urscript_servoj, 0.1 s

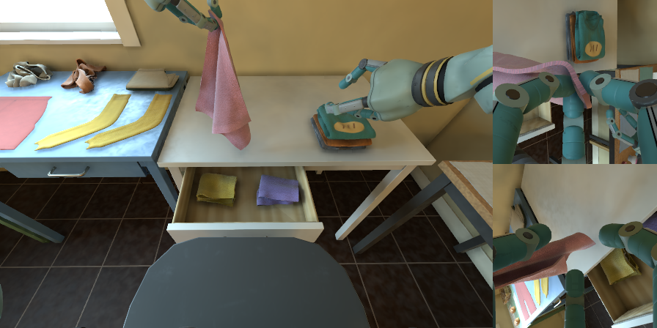R joints 76 56 -39 139 105 -109 -76, 480 -204 1067, 74 32 -59, -64 8 -76, 45, tips 0 -30 147, 26 16 146, -27 15 147. L joints 113 37 -79 89 129 -76 -151, 581 68 1185, 43 -64 -64, 43 -48 77, 2, tips 0 12 145, 5 -5 144, -6 -5 144. Torso joints 260. Base. Head 0 49. Camera 104 0 1293, 66 0 -75, 0 -100 0
servoj([1.3271, 0.9774, -0.6848, 2.4175, 1.8339, -1.8956, -1.3310]) # right
rq_move(174) # right
set_thumb([0.000, -0.030, 0.147]) # right
set_index([0.026, 0.016, 0.146]) # right
set_middle([-0.027, 0.015, 0.147]) # right
servoj([1.9757, 0.6528, -1.3704, 1.5612, 2.2563, -1.3285, -2.6389]) # left
rq_move(252) # left
set_thumb([0.000, 0.012, 0.145]) # left
set_index([0.005, -0.005, 0.144]) # left
set_middle([-0.006, -0.005, 0.144]) # left
set_torso([0.260])
set_base([0.000, 0.000, 0.0000])
set_head([0.0014, 0.8502])

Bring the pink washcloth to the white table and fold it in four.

servoj([1.2148, 1.0029, -0.5995, 2.4546, 1.7785, -1.8131, -1.5564]) # right
set_thumb([0.000, -0.031, 0.147]) # right
set_index([0.026, 0.016, 0.147]) # right
set_middle([-0.027, 0.016, 0.147]) # right
servoj([1.9704, 0.6483, -1.3606, 1.5586, 2.2465, -1.3337, -2.6729]) # left
rq_move(255) # left
set_thumb([0.000, 0.002, 0.140]) # left
set_index([-0.006, 0.003, 0.137]) # left
set_middle([0.005, 0.003, 0.137]) # left
set_base([0.000, 0.000, -0.0001])
set_head([-0.0014, 0.8498])
